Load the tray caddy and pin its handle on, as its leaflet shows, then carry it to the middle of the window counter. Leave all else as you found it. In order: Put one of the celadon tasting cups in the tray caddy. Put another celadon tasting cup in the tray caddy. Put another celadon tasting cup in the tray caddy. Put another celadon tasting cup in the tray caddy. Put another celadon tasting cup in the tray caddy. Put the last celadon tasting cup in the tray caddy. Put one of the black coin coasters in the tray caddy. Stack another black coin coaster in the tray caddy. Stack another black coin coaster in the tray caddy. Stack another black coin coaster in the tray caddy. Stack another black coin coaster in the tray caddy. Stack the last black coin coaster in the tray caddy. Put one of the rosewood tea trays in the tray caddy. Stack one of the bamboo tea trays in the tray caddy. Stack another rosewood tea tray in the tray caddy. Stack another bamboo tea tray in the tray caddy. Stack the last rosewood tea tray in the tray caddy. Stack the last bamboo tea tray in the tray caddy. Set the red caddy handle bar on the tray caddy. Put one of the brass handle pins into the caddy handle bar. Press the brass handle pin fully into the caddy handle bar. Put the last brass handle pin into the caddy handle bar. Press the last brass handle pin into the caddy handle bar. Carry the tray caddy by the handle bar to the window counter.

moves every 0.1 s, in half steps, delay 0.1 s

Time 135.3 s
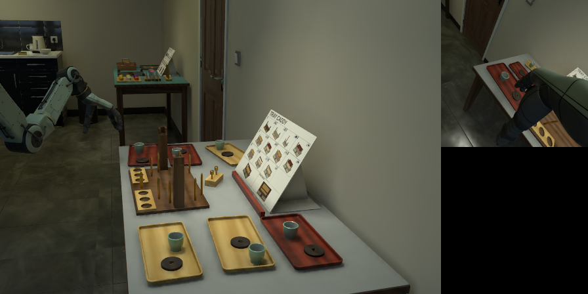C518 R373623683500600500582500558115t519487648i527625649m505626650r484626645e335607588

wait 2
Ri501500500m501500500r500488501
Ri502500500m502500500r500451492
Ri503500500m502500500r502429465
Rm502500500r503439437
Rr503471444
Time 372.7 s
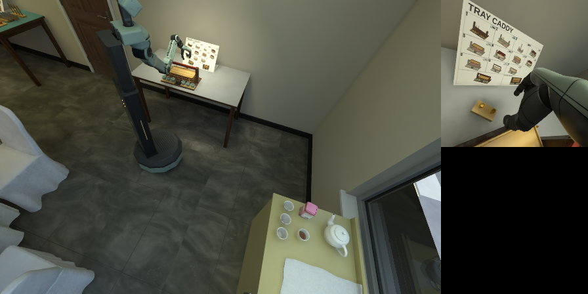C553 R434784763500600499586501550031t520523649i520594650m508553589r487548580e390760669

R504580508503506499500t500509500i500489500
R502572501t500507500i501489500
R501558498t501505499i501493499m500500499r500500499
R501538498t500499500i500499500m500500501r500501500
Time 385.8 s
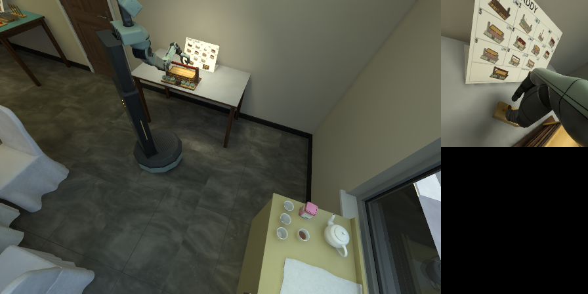C553 R427809775500600500588500547013t519533648i520578650m508552589r487548580e386757672

R501516498
hold
R500498500
Rt500502500i500498500
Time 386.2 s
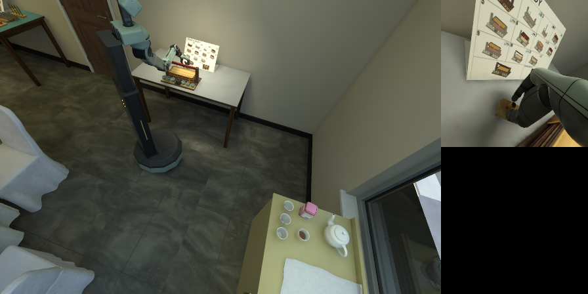C553 R427812775500600500588500547013t519533648i520578650m508552589r487548580e386757672

Rt500505500i501495500
hold
Rt500504500i501495500
Rt500504500i500495500
Ri500495500
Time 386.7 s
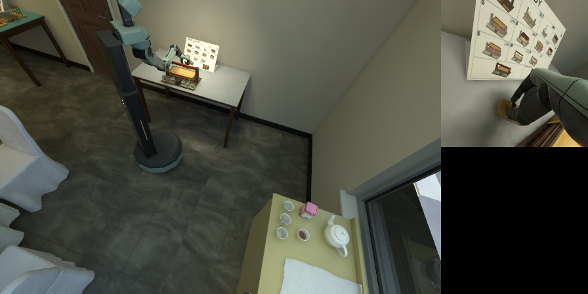C553 R427812775500600500588500547005t520539649i521573650m508552589r487548580e386757672

Rt500504500i501495500
Rt500501499i500497499
Rt500506498i501493497m500500498r500501498
Rt501511497i502489496m500500496r500500496
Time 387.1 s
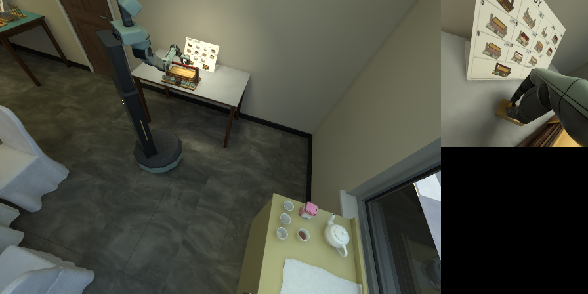C553 R427811775500600500588500547002t520540649i521570650m508552589r487548580e386757672

Rt501513496i502489496
Rm500500496r500500496
Ri501488496m500500496r500500497
Rm500500496r500500497
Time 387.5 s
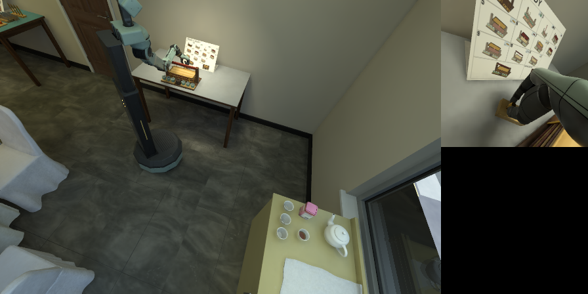C553 R427812775500600500588500547001t519541648i522570650m508552584r487548575e386757672

Rt502511497i502488496m500500496r500500497
R500496500
R500482500m500500496r500501497
R500464500
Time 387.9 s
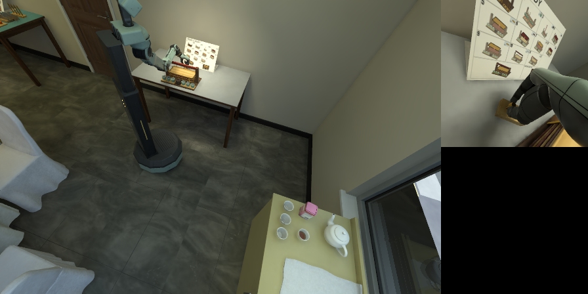C553 R427811775500600500588500547001t519541648i522569650m508553580r487548572e386757672

R500456500m500501497r500501497
R503456497502502501500
R511458487509506505500
R519458477520512509500m500501499r500502499
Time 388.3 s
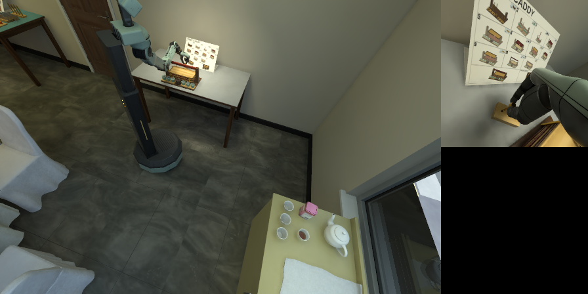C553 R427801775500600502589499546001t519541648i522569650m509554577r487550569e386758671

R528454465529518513500
R534454459532522516500
R538452454536524517500
R540446449542526520500
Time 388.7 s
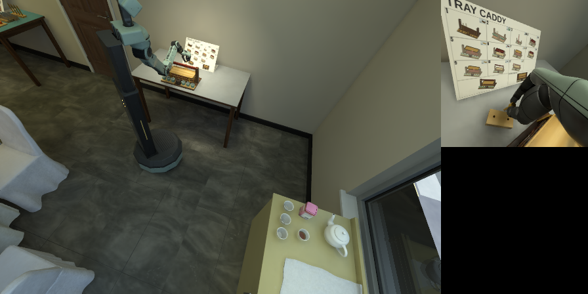C553 R433791768491596526595500532001t519541648i522569650m509554576r487551568e389768660

R543444441545528523500
R541444434544530525500
R539446429544530527500
R536448424543528528500
